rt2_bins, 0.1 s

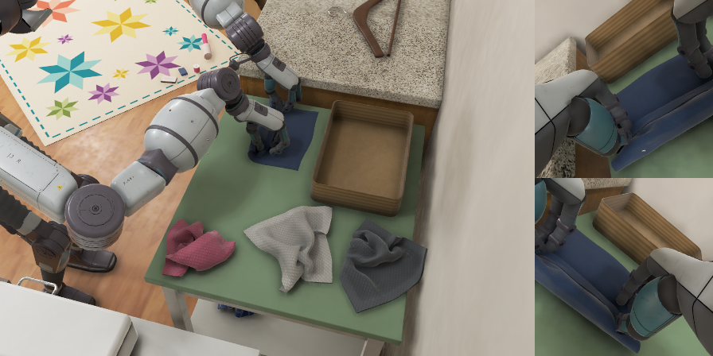R 759 139 28, 0 0 -100, 99 14 0, 16, tips 21 40 153, 30 76 154, 6 76 154. L 764 312 24, 0 0 -100, -100 6 0, 0, tips 22 -53 151, 30 -68 154, 6 -65 152. Camera 1004 -855 1079, -16 63 -76, 97 23 -1

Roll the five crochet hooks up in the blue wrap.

0 129 128 130 128 128 130 221 128 128 128 128 128 128 128 128 128 128 128 128 128 128 128 255 128 128 128 128 128 128 128 128 128
